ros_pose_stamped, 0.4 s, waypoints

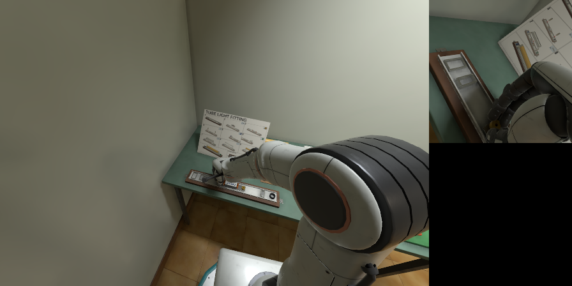R 500 249 46, 1 0 -100, 91 42 0, 10, tips 21 49 176, 34 80 178, 9 80 178, -14 57 90, -30 56 82. Base. Camera 23 174 751, 73 15 -67, 20 -98 0
pose: {position: {x: 0.5002, y: 0.2487, z: 0.0460}, orientation: {x: 0.540, y: 0.842, z: 0.001, w: 0.003}}
gripper: {position: 0.0100}
thumb: {thumb_x: 0.0211, thumb_y: 0.0486, thumb_z: 0.1761}
index: {index_x: 0.0338, index_y: 0.0798, index_z: 0.1784}
middle: {middle_x: 0.0087, middle_y: 0.0800, middle_z: 0.1780}
ring: {ring_x: -0.0136, ring_y: 0.0573, ring_z: 0.0904}
little: {little_x: -0.0302, little_y: 0.0557, little_z: 0.0816}
base: {forward: 0.0000, left: 0.0000, turn_left: 0.000}

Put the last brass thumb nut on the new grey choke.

pose: {position: {x: 0.4989, y: 0.2487, z: 0.0449}, orientation: {x: 0.642, y: 0.767, z: 0.002, w: 0.004}}
gripper: {position: 0.0000}
thumb: {thumb_x: 0.0221, thumb_y: 0.0536, thumb_z: 0.1752}
index: {index_x: 0.0333, index_y: 0.0784, index_z: 0.1781}
middle: {middle_x: 0.0087, middle_y: 0.0780, middle_z: 0.1770}
ring: {ring_x: -0.0139, ring_y: 0.0582, ring_z: 0.0872}
little: {little_x: -0.0302, little_y: 0.0567, little_z: 0.0786}
base: {forward: 0.0000, left: -0.0002, turn_left: 0.000}
